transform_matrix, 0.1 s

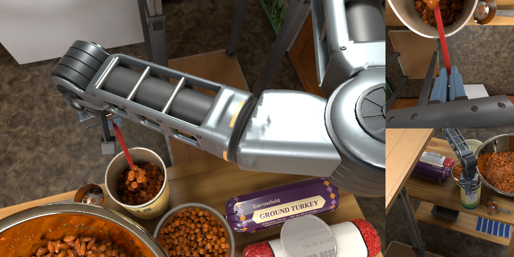R 451 -419 282, -14 -3 -99, 18 -98 0, 8. Camera 741 -337 838, -38 13 -92, 26 97 3
matrix: 0.973 0.182 -0.144 0.451 0.179 -0.983 -0.031 -0.419 -0.147 0.004 -0.989 0.282; gripper: 0.008

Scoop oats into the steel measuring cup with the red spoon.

matrix: 0.983 0.181 -0.005 0.441 0.181 -0.983 -0.010 -0.420 -0.007 0.009 -1.000 0.280; gripper: 0.006
